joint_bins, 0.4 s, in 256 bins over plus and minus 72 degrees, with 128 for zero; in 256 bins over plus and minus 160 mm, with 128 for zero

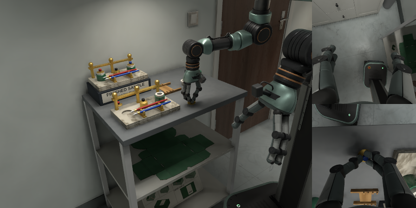R joints -11 9 101 8 -89 -15, 353 -282 28, 0 0 -100, 96 28 0, 3, tips 0 -10 145, 12 8 146, -12 11 147. L joints -13 1 125 1 -88 91, 431 241 172, 42 0 -91, 0 -100 0, 126, tips 0 75 145, 12 -74 147, -12 -74 147. Torso joints 912. Base. Camera 782 636 534, -24 -85 -46, -95 30 -6

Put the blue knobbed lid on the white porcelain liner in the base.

128 128 130 128 126 128 0 128 128 128 128 127 128 128 127 128 128 128 128 128 128 128 255 128 128 128 128 128 128 128 128 128 128 128 128 128
